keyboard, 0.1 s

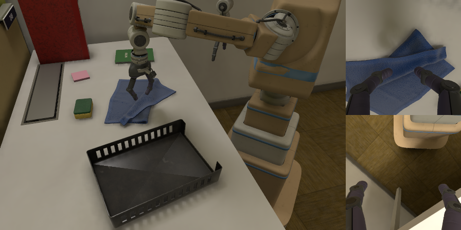R 239 599 1231, 0 100 0, -50 0 -87, 126, tips 0 -74 146, 0 74 147. L -122 583 834, -3 100 1, -73 -2 -68, 39, tips 0 28 146, 0 -28 147. Camera 672, 0 64 77, 100 0 0

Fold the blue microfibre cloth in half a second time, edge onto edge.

L> d10 f1 w11 e4
